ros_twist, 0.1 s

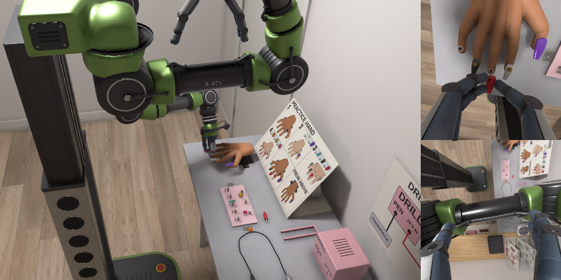R 277 -197 1628, 0 0 -100, 100 0 0, 126, tips 0 -75 146, 12 74 147, -12 74 147. L 403 266 868, -1 3 -100, 10 -99 -3, 10, tips 0 14 145, 12 -13 147, -12 -13 146. Base. Camera 88 -982 2021, 19 74 -65, 98 -22 3

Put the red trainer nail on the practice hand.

right_twist: {linear: {x: 0.000, y: 0.000, z: 0.000}, angular: {x: 0.00, y: 0.00, z: 0.00}}
right_gripper: {position: 0.126}
right_thumb: {thumb_x: 0.000, thumb_y: 0.000, thumb_z: 0.000}
right_index: {index_x: 0.000, index_y: 0.000, index_z: 0.000}
right_middle: {middle_x: 0.000, middle_y: 0.000, middle_z: 0.000}
left_twist: {linear: {x: 0.000, y: 0.000, z: 0.000}, angular: {x: 0.00, y: 0.00, z: 0.00}}
left_gripper: {position: 0.000}
left_thumb: {thumb_x: 0.000, thumb_y: 0.000, thumb_z: 0.000}
left_index: {index_x: 0.000, index_y: 0.000, index_z: 0.000}
left_middle: {middle_x: 0.000, middle_y: 0.000, middle_z: 0.000}
cmd_vel: {linear: {x: 0.000, y: 0.000}, angular: {z: 0.00}}
